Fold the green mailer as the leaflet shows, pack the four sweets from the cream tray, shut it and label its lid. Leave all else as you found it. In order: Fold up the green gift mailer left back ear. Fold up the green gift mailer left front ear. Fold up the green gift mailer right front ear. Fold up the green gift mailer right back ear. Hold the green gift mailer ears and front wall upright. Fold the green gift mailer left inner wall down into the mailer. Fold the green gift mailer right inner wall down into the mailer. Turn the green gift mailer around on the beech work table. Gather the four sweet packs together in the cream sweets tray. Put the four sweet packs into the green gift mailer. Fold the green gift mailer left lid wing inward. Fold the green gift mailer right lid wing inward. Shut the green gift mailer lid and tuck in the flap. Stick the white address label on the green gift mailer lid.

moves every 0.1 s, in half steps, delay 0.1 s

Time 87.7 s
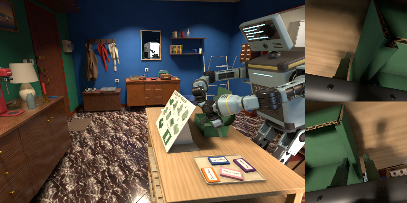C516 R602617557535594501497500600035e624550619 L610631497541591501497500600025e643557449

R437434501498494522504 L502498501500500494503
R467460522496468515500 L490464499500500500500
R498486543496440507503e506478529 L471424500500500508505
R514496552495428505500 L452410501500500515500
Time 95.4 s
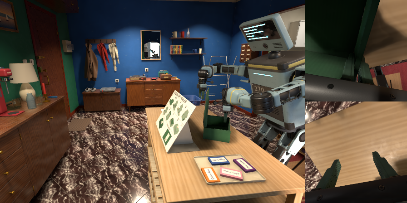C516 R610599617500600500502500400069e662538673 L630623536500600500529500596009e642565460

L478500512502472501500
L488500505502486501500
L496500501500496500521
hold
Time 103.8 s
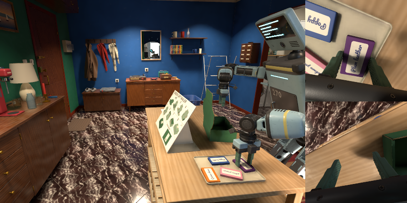C516 R636600564500600500489500401069e674536630 L608631422500600500598500521054e663555371

L498494499
L489474495500502500500
L470462487500504500500
L440472471500506500500
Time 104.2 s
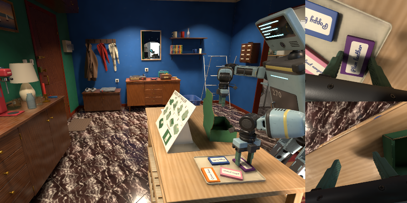C516 R636600564500600500489500401069e674536630 L607628421500600500598500520054e663554371

L416488460500508500500
L405494454499510502500
L403494452499512502500
L403494452499510502500
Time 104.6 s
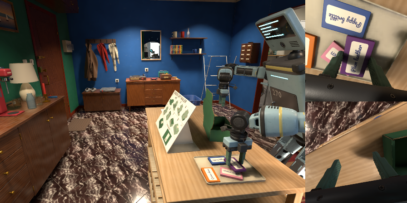C516 R635600564500600500489500401069e674536630 L588624412500600500599500513054e654554378

L409494456499510502500
L418496460499510502500
L429496465499508502500
L444496472498506501500
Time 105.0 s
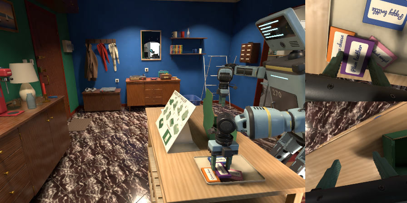C516 R636600564500600500489500401069e674536630 L570623403500600501600500506054e643555391

L471498486
L493500496
hold
hold
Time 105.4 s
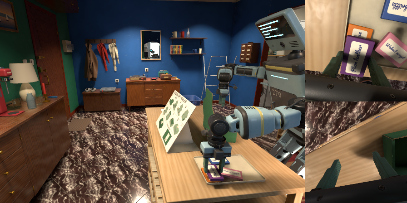C516 R636600564500600500489500401069e674536630 L564623400500600500600500504054e640555395

L497512518
L495522534500498500500
L495524526
L498518508
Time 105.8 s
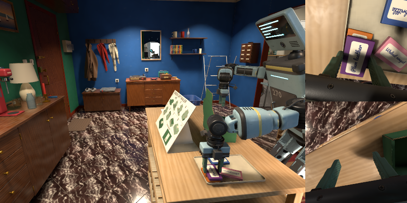C516 R636600564500600500489500401069e674536630 L563626404500600500600500504054e639557398

L500510500
L500504500502500501510
L500502500500500500506
hold
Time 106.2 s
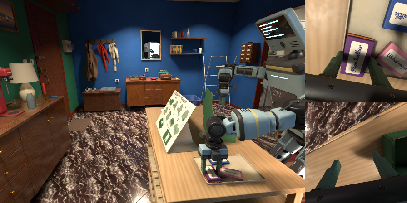C516 R636600564500600500489500401069e674536630 L563628404500600500600500505054e639558399

hold
L500502500
L500510500
L500520500
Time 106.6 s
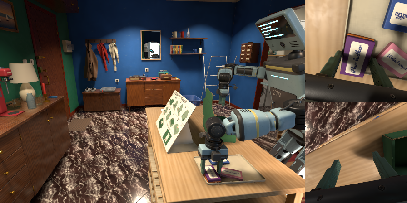C516 R636600564500600500489500401069e674536630 L563628404500600500600500505060e639558399

L500516500
hold
hold
L500502500500500500485
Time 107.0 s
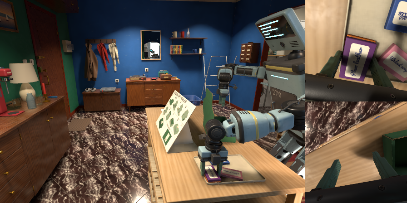C516 R636600564500600500489500401069e674536630 L563631404500600500600500505060e639559400

hold
hold
hold
L502498501
L504482499501496498500
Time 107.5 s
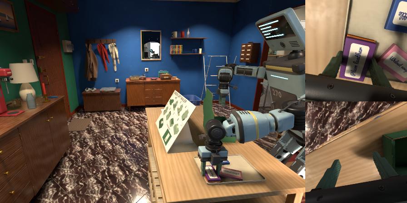C516 R636600564500600500489500401069e674537630 L563631405499600500600501505054e639559400

L509464498501490498500
L516468500500480500500
L527484501500470500500
L531494500502464501500
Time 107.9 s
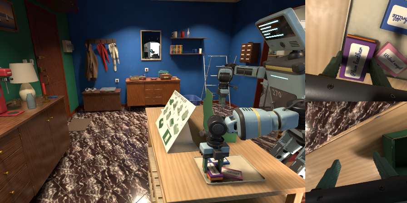C516 R636600564500600500489500401069e674536630 L565626404500600500599500513054e641557395

L531496500502464501500
L533496501500464500500
L533496501501464498500e521490471
L531496500501464498500
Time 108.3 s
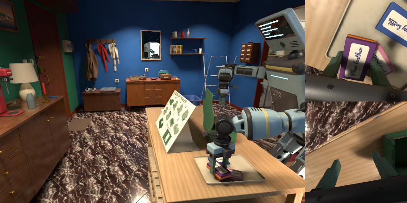C516 R636600564500600500489500401069e674536630 L573625405500600500590500543054e648555385

L531496500500462500500
L531496500500462500500
L531496500500464500500
L531496500501464498500
